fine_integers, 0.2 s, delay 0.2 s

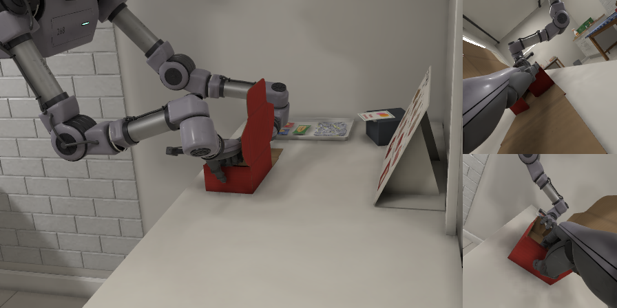R 493 -97 45, 3 31 -95, 4 95 31, 0, tips 15 38 123, 21 53 124, 5 46 61, -12 42 57, -28 40 52. L 504 104 -7, -5 -59 -81, 15 79 -59, 29, tips 52 -105 74, 30 -144 96, 5 -153 102, -20 -144 97, -44 -122 85. Base. Camera 931 -1390 588, -29 90 -34, 96 28 -8
49328,-9674,4509,670,30739,4890,0,1480,3806,12274,2100,5331,12382,500,4564,6090,-1171,4247,5707,-2765,3980,5188,50358,10358,-721,-2510,-29754,9754,2861,5189,-10497,7434,3042,-14420,9585,500,-15297,10169,-2007,-14424,9713,-4429,-12207,8506,0,0,0

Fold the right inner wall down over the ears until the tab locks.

49136,-9634,4757,707,30969,4870,0,1984,7193,10474,1801,2233,10382,500,4478,6320,-1173,4303,5653,-2771,4005,5123,49497,10343,-2154,-2286,-29697,9243,1276,5027,-10540,7438,2823,-13369,10679,500,-15383,10092,-2049,-14421,9711,-4265,-11724,9035,-8,1,0
